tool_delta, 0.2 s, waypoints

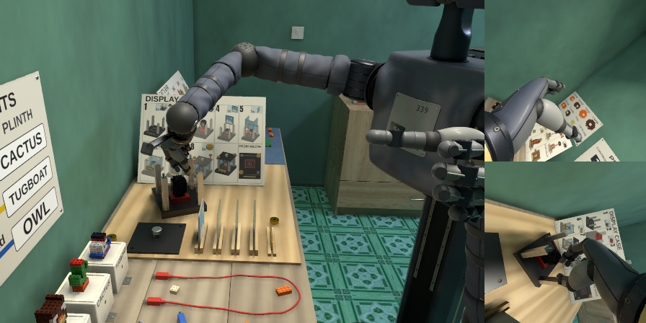R -152 457 990, 29 92 26, -64 -2 77, 22, tips 15 28 124, 23 65 125, 7 65 125, -10 40 66, -21 39 60. L 155 127 336, -98 -14 -12, -15 21 97, 96, tips 15 12 123, 21 -106 124, 4 -106 125, -13 -107 122, -28 -104 102. Base. Camera 608, 1 40 92, 100 -3 0

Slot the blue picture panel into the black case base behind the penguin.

R507473498492499483494t501506499i500496499m500497499r500500498l500501498 L500500500 B500500500
